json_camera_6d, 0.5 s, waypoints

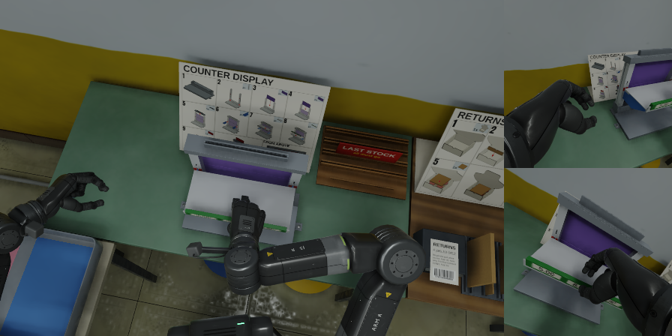R -39 122 978, -15 14 98, 21 -96 16, 24, tips 15 27 124, 24 66 125, 7 67 125, -10 41 66, -21 40 59. L -371 66 966, 64 18 75, -13 98 -13, 19, tips 15 -30 124, 24 -63 125, 6 -64 125, -10 -40 66, -21 -39 59. Base. Camera 1163, 2 -37 -93
{"right": {"position": [-0.039, 0.122, 0.978], "rotation": [-0.967, -0.226, -0.115, 0.206, -0.965, 0.164], "gripper": 0.024, "thumb": [0.015, 0.027, 0.124], "index": [0.024, 0.066, 0.125], "middle": [0.007, 0.067, 0.125], "ring": [-0.010, 0.041, 0.066], "little": [-0.021, 0.040, 0.059]}, "left": {"position": [-0.371, 0.066, 0.966], "rotation": [0.759, 0.010, -0.651, -0.126, 0.983, -0.132], "gripper": 0.019, "thumb": [0.015, -0.030, 0.124], "index": [0.024, -0.063, 0.125], "middle": [0.006, -0.064, 0.125], "ring": [-0.010, -0.040, 0.066], "little": [-0.021, -0.039, 0.059]}, "base": [0.000, 0.000, 0.000]}

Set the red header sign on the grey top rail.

{"right": {"position": [-0.039, 0.113, 0.954], "rotation": [-0.967, -0.226, -0.116, 0.206, -0.965, 0.164], "gripper": 0.025, "thumb": [0.015, 0.026, 0.124], "index": [0.024, 0.066, 0.125], "middle": [0.007, 0.067, 0.125], "ring": [-0.010, 0.041, 0.066], "little": [-0.021, 0.039, 0.060]}, "left": {"position": [-0.371, 0.066, 0.966], "rotation": [0.760, 0.010, -0.650, -0.126, 0.983, -0.132], "gripper": 0.019, "thumb": [0.015, -0.029, 0.124], "index": [0.024, -0.063, 0.125], "middle": [0.006, -0.064, 0.125], "ring": [-0.010, -0.040, 0.066], "little": [-0.021, -0.039, 0.060]}, "base": [0.000, 0.000, 0.000]}
